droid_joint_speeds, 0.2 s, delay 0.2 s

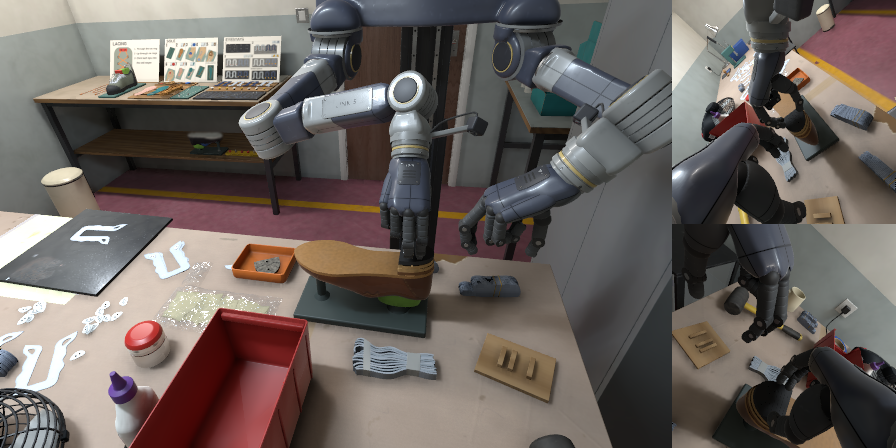R joints 13 75 -75 92 40 -92 71, 530 8 172, 0 3 -100, 100 0 0, 36, tips 15 22 124, 24 73 125, 6 72 125, -10 40 66, -21 39 59. L joints 30 81 -63 58 102 -91 -64, 569 134 207, 0 0 -100, 3 100 0, 66, tips 15 -6 124, 24 -87 125, 6 -87 125, -10 -40 66, -22 -39 60. Torso joints 658. Base. Camera 1055 6 566, -80 -20 -56, -21 98 -6

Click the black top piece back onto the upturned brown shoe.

[0.02, -0.02, 0.00, 0.01, 0.00, 0.03, -0.02, 0.73, 0.000, -0.009, 0.000, -0.001, -0.001, -0.001, 0.000, 0.000, -0.001, 0.000, 0.000, -0.012, -0.001, -0.007, -0.001, 0.00, 0.00, 0.00, 0.00, 0.00, 0.00, 0.00, 0.30, 0.000, 0.000, 0.000, 0.000, 0.000, 0.000, 0.000, 0.000, 0.000, 0.000, 0.000, 0.000, 0.000, 0.000, 0.000, 0.000, 0.000, 0.000, 0.00]
